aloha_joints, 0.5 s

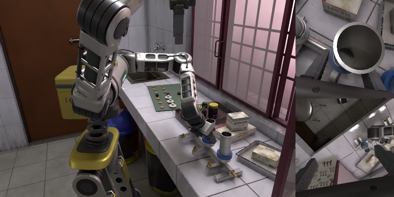R joints 160 31 -110 84 -33 115 -125, 303 -157 1396, 0 0 -100, 0 100 0, 110. L joints 88 9 -113 99 -121 91 136, 452 63 918, 43 36 -82, 64 -77 0, 59. Torso joints 469. Base. Camera 267 -850 1506, -7 91 -40, 100 6 -4
[1.537, 0.161, -1.978, 1.720, -2.114, 1.589, 2.368, 0.53, 2.785, 0.541, -1.920, 1.461, -0.575, 2.004, -2.181, 1.00, 0.469, 0.000, 0.000, 0.000]

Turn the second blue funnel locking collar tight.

[1.703, 0.458, -2.189, 2.046, -2.439, 1.017, 1.751, 0.67, 2.785, 0.535, -1.919, 1.443, -0.575, 2.016, -2.186, 1.00, 0.465, 0.000, 0.000, 0.000]
